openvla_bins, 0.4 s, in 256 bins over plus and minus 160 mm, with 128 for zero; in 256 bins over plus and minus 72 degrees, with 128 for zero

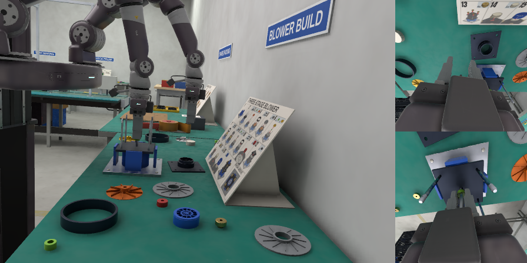R -202 10 1001, -10 98 18, 10 19 -98, 19. L -25 -48 1143, -9 98 18, -8 18 -98, 40. Base. Camera 326, 9 -98 -18

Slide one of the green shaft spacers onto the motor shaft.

127 139 129 128 128 128 0 128 128 128 128 128 128 108 128 128 128
